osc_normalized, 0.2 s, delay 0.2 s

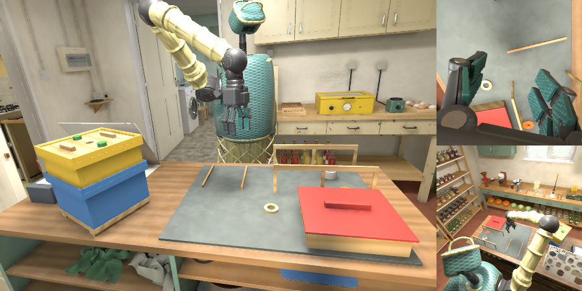R 670 -40 254, 3 0 -100, -79 61 -3, 72. Base. Camera 1518 -20 497, -94 -10 -34, -8 99 -7

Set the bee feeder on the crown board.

[-0.053, 0.291, -0.049, -0.002, 0.009, 0.224, -0.29, 0.000, 0.000, 0.000]
